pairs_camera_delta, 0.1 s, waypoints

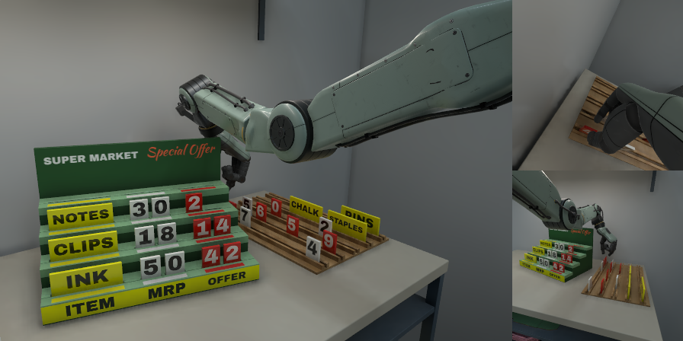R -93 42 1072, -22 94 25, 81 4 59, 10, tips 20 36 148, 21 77 150, 8 52 89, -14 48 80. Base. Camera 416, 3 -96 -27

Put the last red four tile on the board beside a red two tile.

position x=-1 y=+2 z=+2 rotation rx=+0.0 ry=-0.1 rz=+0.3 grip=+1 thumb thumb_x=+0 thumb_y=-1 thumb_z=+0 index index_x=+0 index_y=+0 index_z=+0 middle middle_x=+1 middle_y=+0 middle_z=-1 ring ring_x=+0 ring_y=+1 ring_z=-1 | base forward=+0 left=+0 turn_left=+0.0
